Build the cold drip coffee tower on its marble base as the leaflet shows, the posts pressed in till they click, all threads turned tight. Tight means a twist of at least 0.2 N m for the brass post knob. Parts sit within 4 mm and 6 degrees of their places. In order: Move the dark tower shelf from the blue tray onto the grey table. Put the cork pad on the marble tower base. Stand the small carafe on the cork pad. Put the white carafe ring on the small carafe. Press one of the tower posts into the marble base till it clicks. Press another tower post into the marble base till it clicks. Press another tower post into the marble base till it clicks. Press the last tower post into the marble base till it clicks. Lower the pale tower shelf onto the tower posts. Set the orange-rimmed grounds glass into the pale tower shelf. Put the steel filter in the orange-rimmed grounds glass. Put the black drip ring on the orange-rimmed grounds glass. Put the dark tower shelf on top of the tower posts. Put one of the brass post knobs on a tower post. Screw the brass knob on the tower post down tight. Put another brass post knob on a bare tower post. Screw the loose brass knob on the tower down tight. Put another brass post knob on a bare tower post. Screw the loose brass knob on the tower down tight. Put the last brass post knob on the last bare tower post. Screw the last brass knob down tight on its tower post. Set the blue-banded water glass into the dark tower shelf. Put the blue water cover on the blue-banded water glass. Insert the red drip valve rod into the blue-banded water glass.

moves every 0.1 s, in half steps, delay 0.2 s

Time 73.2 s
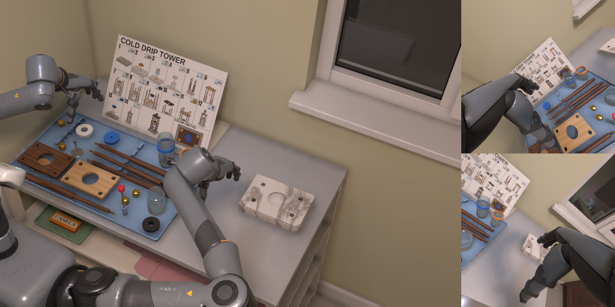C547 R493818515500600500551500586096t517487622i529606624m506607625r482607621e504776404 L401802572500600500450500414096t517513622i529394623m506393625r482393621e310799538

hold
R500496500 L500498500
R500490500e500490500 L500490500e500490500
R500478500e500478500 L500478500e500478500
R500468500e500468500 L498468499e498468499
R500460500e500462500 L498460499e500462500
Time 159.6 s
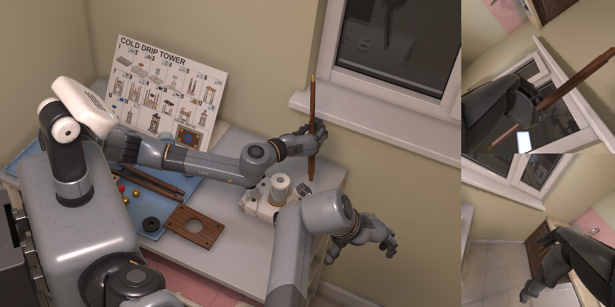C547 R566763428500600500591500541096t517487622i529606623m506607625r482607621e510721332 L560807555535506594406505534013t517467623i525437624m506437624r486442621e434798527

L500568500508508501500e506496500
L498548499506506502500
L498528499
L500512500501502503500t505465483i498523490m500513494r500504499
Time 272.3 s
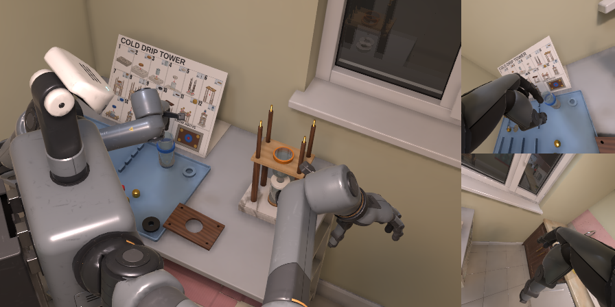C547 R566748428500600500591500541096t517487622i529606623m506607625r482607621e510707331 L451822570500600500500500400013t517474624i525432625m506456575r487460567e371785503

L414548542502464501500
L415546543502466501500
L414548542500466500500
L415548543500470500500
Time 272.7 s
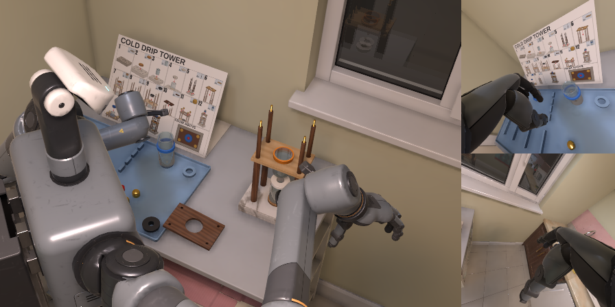C547 R566748428500600500591500541096t517487622i529606623m506607625r482607621e510707331 L432833580500600500527500404014t517475624i525432625m506456575r487460567e369786497

L415548543502476501500e496496500
L415550543502484501500
L415550543502490501500
L415548543
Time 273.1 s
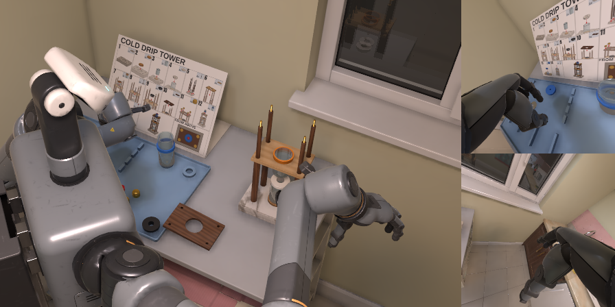C547 R566748428500600500591500541096t517487622i529606623m506607625r482607621e510706331 L413843590500600500546500411014t517475624i525432625m506456575r487460567e368785496

L415548543
L418550542
L421548541e497490523
L430542538
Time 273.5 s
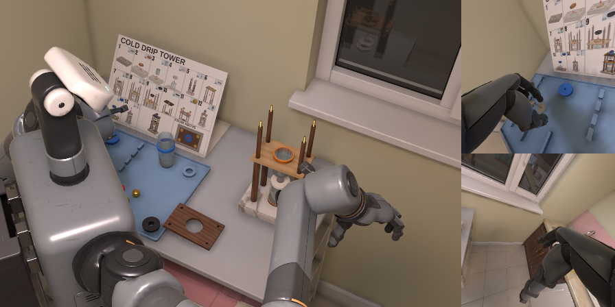C547 R566748428500600500591500541096t517487622i529606623m506607625r482607621e510706331 L395854599500600500549500413014t517475624i525432625m506456575r487460567e367784499

L441536532
L459524522
L473514513
L489504506
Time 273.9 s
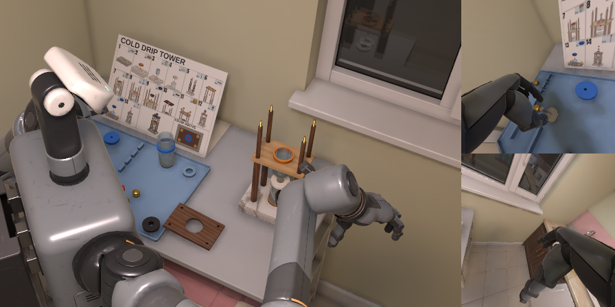C547 R566748428500600500591500541096t517487622i529606623m506607625r482607621e510706331 L379864607500600500549500413014t517475624i525432625m506456575r487460567e368783504

hold
hold
hold
L501508498
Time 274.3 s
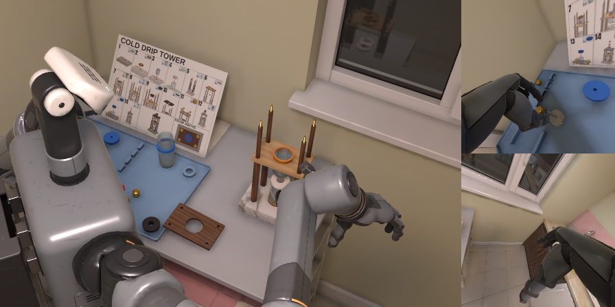C547 R566748428500600500591500541096t517487622i529606623m506607625r482607621e510706331 L377864608500600501549501413014t517475624i525432625m506456575r487460567e368783504

L502518496497500501500
L502522494
L502522496
L501518498
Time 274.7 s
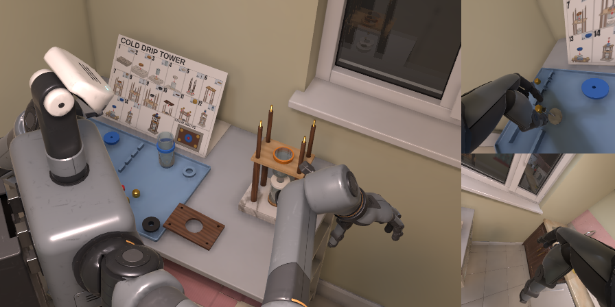C547 R566748428500600500591500541096t517487622i529606623m506607625r482607621e510706331 L378868607499600500549500413014t517475624i525432625m506456575r487460567e370784505

L500512500
hold
hold
hold
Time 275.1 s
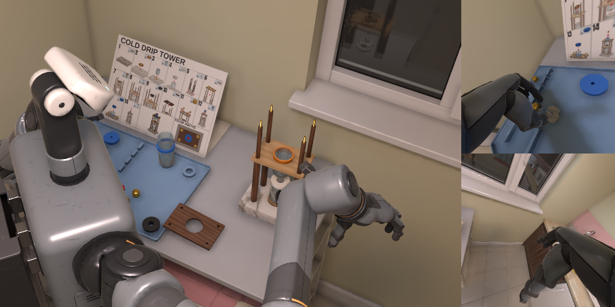C547 R566748428500600500591500541096t517487622i529606623m506607625r482607621e510706331 L378870607499600500549500413014t517475624i525432625m506456575r487460567e371785505

Lt500494500i500504500
hold
Li500504500
Lt500495500i500504500
Lt500496500i500504500
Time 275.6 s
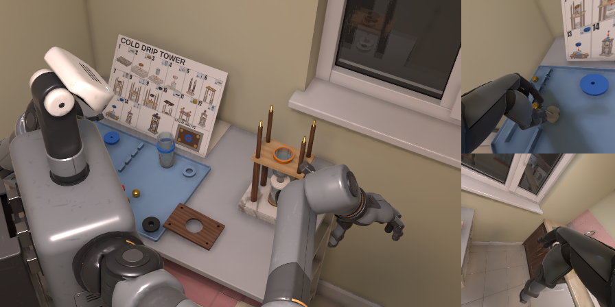C547 R566748428500600500591500541096t517487622i529606623m506607625r482607621e510706331 L378870607499600500549500413007t517470624i525436625m506456575r487460567e371785505

Lt500496500i500504500
Lt500495500i500505500
Lt500495500i500505500
Lt500499500i500501500
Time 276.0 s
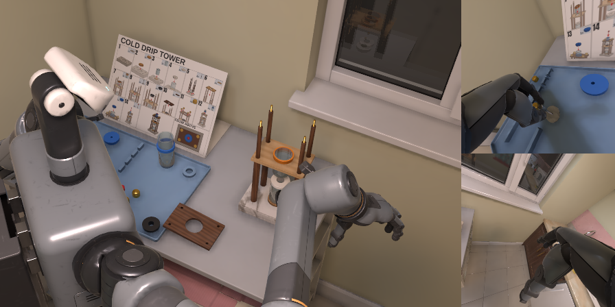C547 R566748428500600500591500541096t517487622i529606623m506607625r482607621e510706331 L378870607499600500549500413001t517466624i525440625m506456575r487460567e371785505

Lt500495498i499505498m500500499r500500499
Lt501490496i499510496m500500497r500500497
Lt502487495i499513495
L500498500m500500497r500500497
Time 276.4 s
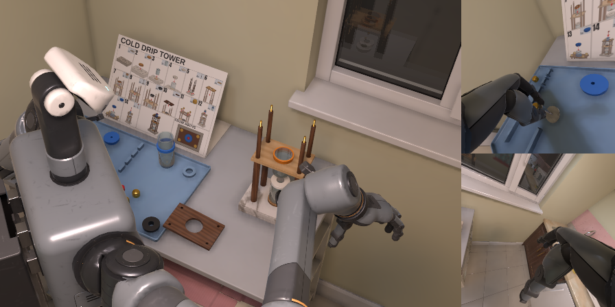C547 R566748428500600500591500541096t517487622i529606623m506607625r482607621e510706331 L378870607499600500549500413000t516464623i525442625m506456573r487460565e371785505

L501494498t503488496i499513495m500500497r500500497
L509486495500502500500m500500497r500500497
L519474490500506500500m500500497r500500497
L535464482500508500500
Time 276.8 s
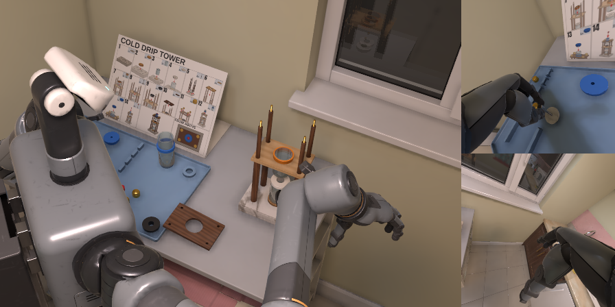C547 R566748428500600500591500541096t517487622i529606623m506607625r482607621e510706331 L379868606499600500548500412000t516463623i524442625m506456570r487460562e370784504

L550456473500512500500m500500497r500500497
L564450466500514500500e472486478
L574448461500516500500
L577448460498518499500m500500497r500499498
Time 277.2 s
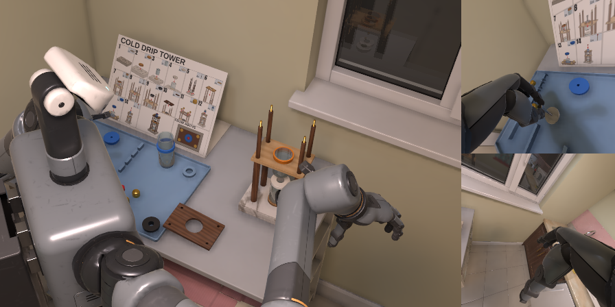C547 R566748428500600500591500541096t517487622i529606623m506607625r482607621e510706332 L389859601499600500541501409000t516463623i524442625m506456567r487460559e365782499

L579448459498518499500
L581446460500518500500
L579446459500518500500m500499499r500498499
L579448459498518499500e492492503
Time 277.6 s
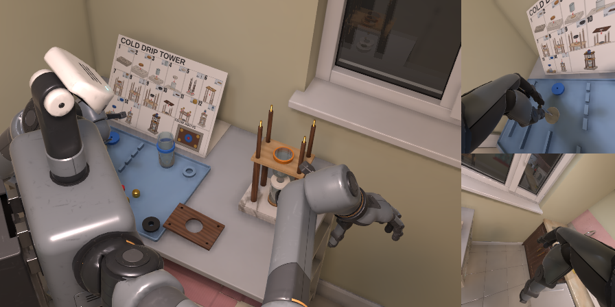C547 R566748428500600500591500541096t517487622i529606623m506607625r482607621e510707332 L406848592499600501528501404000t516463623i524442625m506456564r487459557e362781495

L579448459498518499500
L579448459498518499500
L581446460498518499500
L581452460498518499500
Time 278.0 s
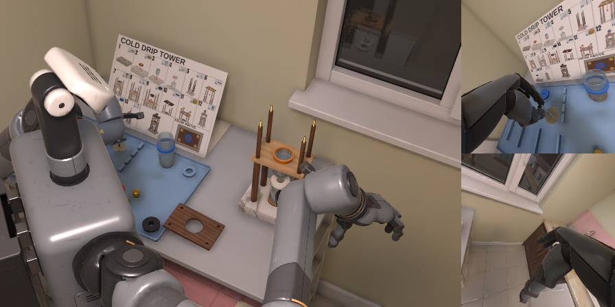C547 R566748428500600500591500541096t517487622i529606623m506607625r482607621e510707332 L424836583499600500515501401000t516463623i524442625m506455564r486457556e362780496

L582456458500518500500e515504526
L585462457500518500500
L588468454498518499500
L588474454498518499500t505488497
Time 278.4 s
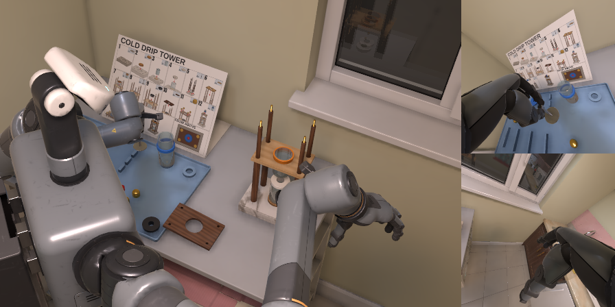C547 R566748428500600500591500541096t517487622i529606623m506607625r482607621e510706332 L442827574499600501501501400000t516463623i524442625m506455564r486457556e365782501

L591476453500518500500
L591478453500518500500e548518537
L592480453498518499500e552516536
L591478453498518499500e560518533
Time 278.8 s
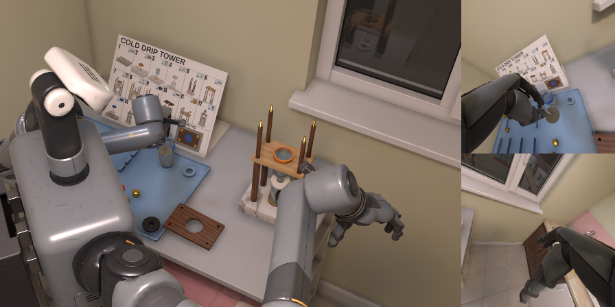C547 R566748428500600500591500541096t517487622i529606623m506607625r482607621e510707332 L462822563499600501488501401000t517464624i524442625m506455564r486457556e375786508

L591478453498518499500
L591478453500518500500
L591478453500520500500
L591478453498520499500
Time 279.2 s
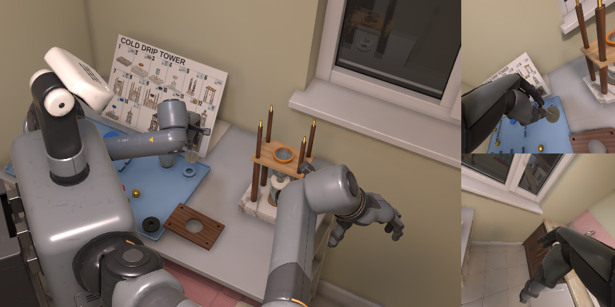C547 R566748428500600500591500541096t517487622i529606623m506607625r482607621e510707331 L484816552499600501473500404000t517464624i524442625m506455564r486457556e389790514

L591478451498518499500
L589480452498518499500
L591478453498518499500e581500514
L591478453501518498500e582496512
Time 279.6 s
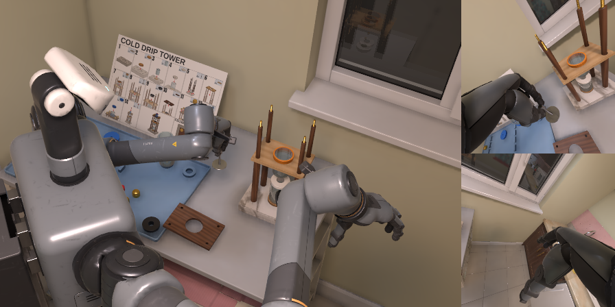C547 R566748428500600500591500541096t517487622i529606623m506607625r482607621e510707331 L504812541499600500460499409000t517464624i524442625m506455564r486457556e407793518

L589478452501518498500e582494505
L585480461498514499500
L577482480
L565488505501496498500
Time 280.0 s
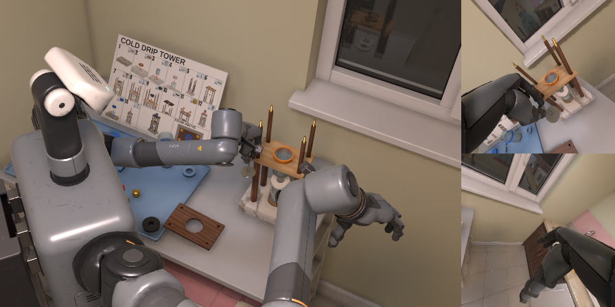C547 R566748428500600500591500541096t517487622i529606623m506607625r482607621e510707331 L522808533499600500450499413000t517464624i524442625m506455564r486457556e425791519

L555494529501486498500
L546496551501480498500
L540498566500480500500
L537502569500482500500
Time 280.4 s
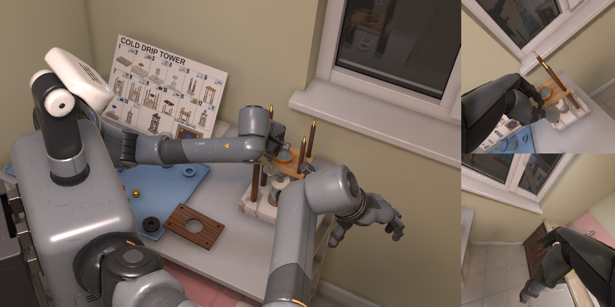C547 R566748428500600500591500541096t517487622i529606623m506607625r482607621e510707331 L534806538499600500458500409000t517464624i524442625m506455564r486457556e439787519

L531502562501488498500
L522504548
L513502531
L506502517
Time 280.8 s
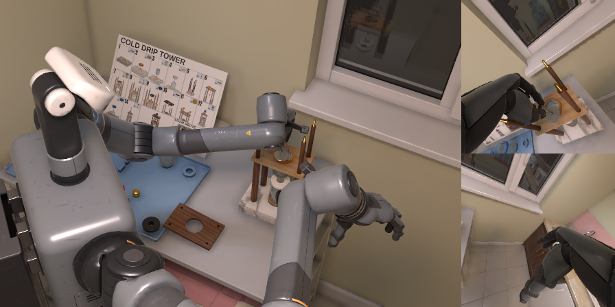C547 R566748428500600500591500541096t517487622i529606623m506607625r482607621e510707331 L541807552499600500467500406000t517464624i524442625m506455564r486457556e446783521

hold
hold
hold
L500502500
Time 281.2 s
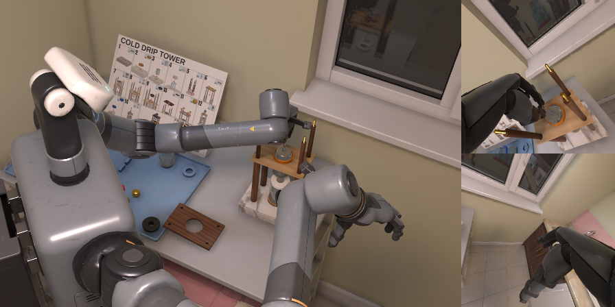C547 R566748428500600500591500541096t517487622i529606623m506607625r482607621e510707331 L542807554499600500466500406000t517464624i524442625m506455564r486457556e447782521

L501506503
L501510503500498500500
L501510503
L500508504e500496506
